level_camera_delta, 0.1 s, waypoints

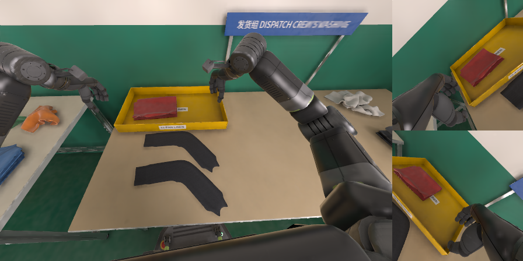R 88 334 460, 0 100 0, -31 0 95, 49, tips 15 15 125, 21 79 126, 4 79 126, -13 80 122, -28 82 109. L -368 333 398, 0 100 0, -4 0 -100, 50, tips 15 -15 124, 21 -79 125, 4 -79 125, -12 -80 122, -28 -82 110. Base. Head -8 48. Camera 556, 1 78 63, 100 -1 0

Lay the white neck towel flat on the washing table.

R499499500500499500500t500500500i500500500m500500500r500500500l500500500 L500500500500500500501t500500500i500499500m500500500r500500500l500500500 B498431494 E505498
